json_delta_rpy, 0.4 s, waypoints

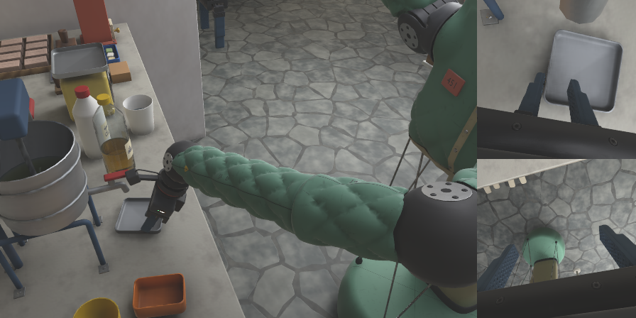R 667 -320 1212, 0 0 -100, 0 -100 0, 110. L 909 -89 886, 45 -19 -87, -38 -92 1, 32. Camera 925 572 1593, -26 -72 -64, -94 34 -1

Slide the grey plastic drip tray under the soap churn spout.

{"right": {"position": {"x": 0.7, "y": -1.0, "z": -1.4}, "rotation": {"roll": 0.0, "pitch": 0.0, "yaw": 0.1}}, "left": {"position": {"x": 3.9, "y": 12.0, "z": -25.9}, "rotation": {"roll": 0.0, "pitch": -0.1, "yaw": 1.7}}}
